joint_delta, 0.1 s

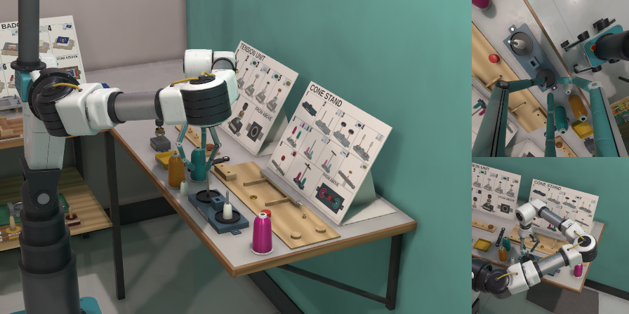R joints 113 48 -103 118 -81 85 128, 430 -132 130, 0 -1 -100, -49 87 -1, 34, tips 0 -23 200, 20 11 199, -20 12 199. Torso joints 268. Base. Camera -213 -1968 1037, 34 84 -41, 93 -38 0

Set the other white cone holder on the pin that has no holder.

R463398497499478457665499i500501500m500500500 T501 B500500500
